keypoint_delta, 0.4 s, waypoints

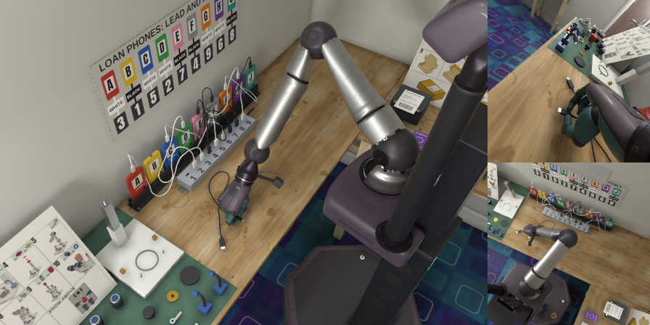R -20 1154 751, 0 100 -1, -63 0 -77, 2, tips 17 33 107, 19 55 109, 7 45 63, -10 43 56, -22 41 51. Base. Camera 1168, 0 76 65, 100 0 0

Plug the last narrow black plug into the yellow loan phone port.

R502514499497501496502501503t501518489i505479483m500499501r500500500l501499501
